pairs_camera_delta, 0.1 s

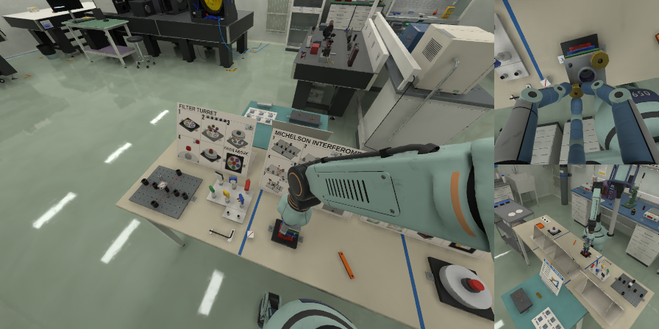R 132 187 537, 0 62 78, 45 70 -56, 17, tips 0 -16 146, 15 8 146, -14 8 146. Base. Camera 699, 0 -63 -78

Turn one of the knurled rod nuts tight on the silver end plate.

position x=+0 y=+1 z=-1 rotation rx=+0.0 ry=-0.2 rz=-0.3 grip=-1 thumb thumb_x=+0 thumb_y=-1 thumb_z=+0 index index_x=+1 index_y=+1 index_z=+0 middle middle_x=-1 middle_y=+1 middle_z=+0 | base forward=+0 left=+0 turn_left=+0.0
